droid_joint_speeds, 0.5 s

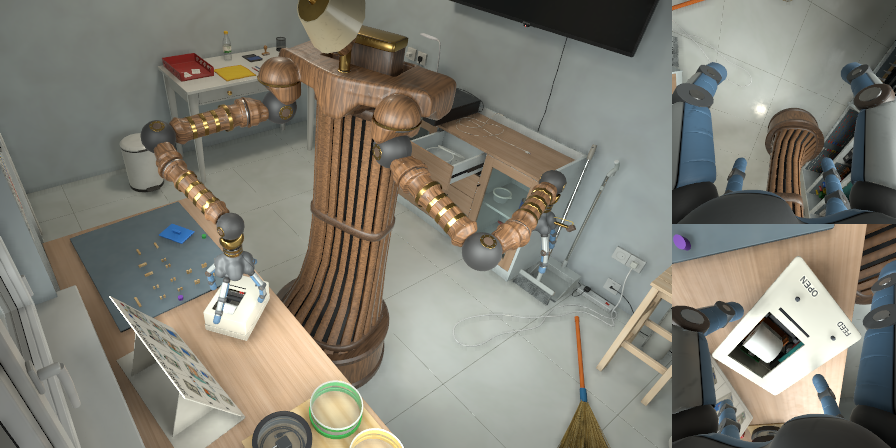R joints 26 90 -109 110 82 -72 -24, 578 -10 110, 0 0 -100, -33 94 0, 150, tips 0 -85 179, 143 0 160, 0 84 179, -143 0 160. L joints 62 76 86 115 -79 -99 53, -153 714 210, 0 -1 -100, 66 75 0, 195, tips 0 110 179, 110 0 179, 0 -110 179, -110 0 179. Torso joints 344. Base. Camera 1322 837 1279, -66 -42 -62, -58 82 6

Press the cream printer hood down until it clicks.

[0.00, 0.00, 0.00, 0.00, -0.01, 0.00, 0.00, 0.38, 0.000, 0.018, 0.000, 0.000, 0.000, 0.000, 0.000, -0.027, 0.000, 0.000, 0.000, 0.000, 0.00, 0.00, 0.00, 0.00, 0.00, 0.00, 0.00, 0.00, 0.000, 0.000, 0.000, 0.000, 0.000, 0.000, 0.000, 0.000, 0.000, 0.000, 0.000, 0.000, 0.000, 0.000, 0.000, 0.000]
